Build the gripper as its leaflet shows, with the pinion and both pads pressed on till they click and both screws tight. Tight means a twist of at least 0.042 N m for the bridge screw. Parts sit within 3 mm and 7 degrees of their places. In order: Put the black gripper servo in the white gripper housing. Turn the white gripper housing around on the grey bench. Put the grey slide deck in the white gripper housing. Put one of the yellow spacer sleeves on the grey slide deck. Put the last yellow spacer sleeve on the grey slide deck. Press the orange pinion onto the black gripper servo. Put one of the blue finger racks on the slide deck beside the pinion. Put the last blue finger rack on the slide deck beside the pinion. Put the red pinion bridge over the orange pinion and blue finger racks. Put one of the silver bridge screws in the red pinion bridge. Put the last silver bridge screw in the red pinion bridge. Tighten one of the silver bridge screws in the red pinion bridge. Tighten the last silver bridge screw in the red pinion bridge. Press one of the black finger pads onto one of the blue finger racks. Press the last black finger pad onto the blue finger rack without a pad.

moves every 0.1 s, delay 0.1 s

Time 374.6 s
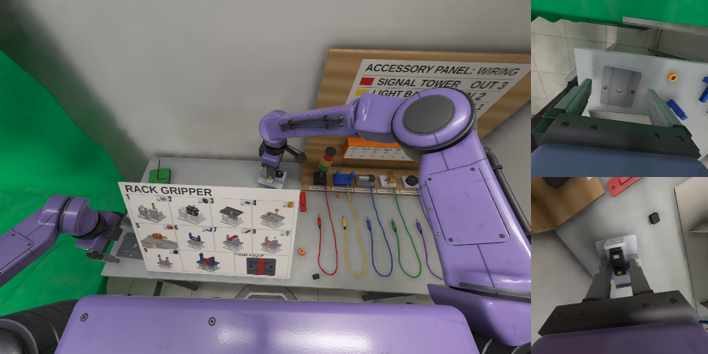C557 R505656355499600501464500407034e560557308 L392663296500600500512500599094e369583219 E501558

R500500500500500500540
R500500500500500500540
R500500499500500500540
R501499499500500500540e502502501
R501499499500500500540e502502501
R501499500500500500540e503501500
R500499500500500500540e501501500
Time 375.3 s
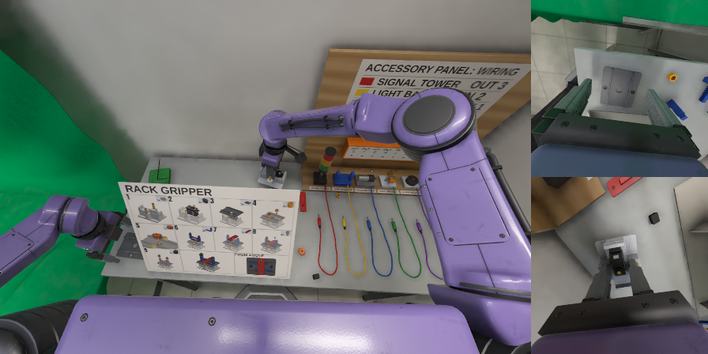C557 R506656355499600501464500407034e561558308 L392663296500600500512500599094e369583219 E501558

R500499500500500500540
R500499500500500500540
R500499500500500500540
R500499500500500500540
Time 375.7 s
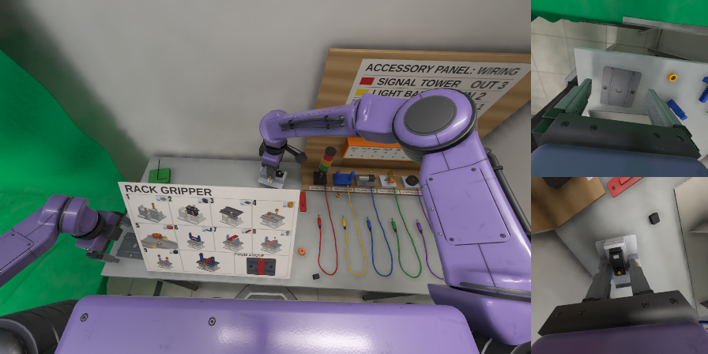C557 R506656355499600500464500407034e561558308 L392663296500600500512500599094e369583219 E501558

R500499500500500500540
R500500500500500500540
R500500500500500500540
R500500500500500500540
R500499500500500500540
R500499499500500500540
R500499499500500500540
R500499499500500500540
R500499500500500500540
R500499500500500500540
R500500500500500500540
R500500500500500500540
R500500500500500500540
